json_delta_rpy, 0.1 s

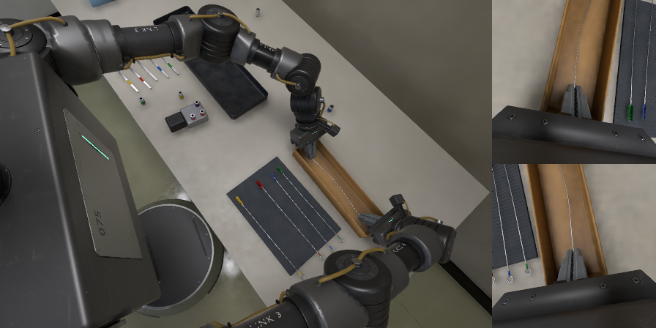R 690 -215 20, -10 47 -88, 98 20 0, 2. L 639 30 20, 10 -48 -87, -98 -21 0, 3. Base. Camera 268 -176 790, 19 31 -93, 91 -40 6

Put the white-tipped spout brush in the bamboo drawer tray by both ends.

{"right": {"position": {"x": -0.3, "y": -0.4, "z": -0.2}, "grip": 0.20}, "left": {"position": {"x": 0.4, "y": 0.0, "z": 0.1}, "grip": 0.20}}
